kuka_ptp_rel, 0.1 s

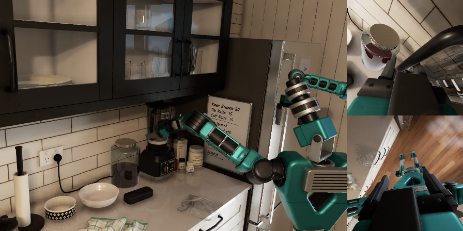R joints 154 8 -101 80 -28 101 -108, 283 22 439, 0 0 -100, 0 -100 0, 94. L joints -34 128 12 80 56 -52 119, 561 636 282, 50 75 -43, 85 -34 40, 48. Torso joints 235. Camera -1004 685 781, 96 -10 -25, -9 -99 6

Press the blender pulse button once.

L: PTP_REL {A1 2.04, A2 -0.18, A3 -0.41, A4 2.82, A5 -0.47, A6 -1.88, A7 0.74}
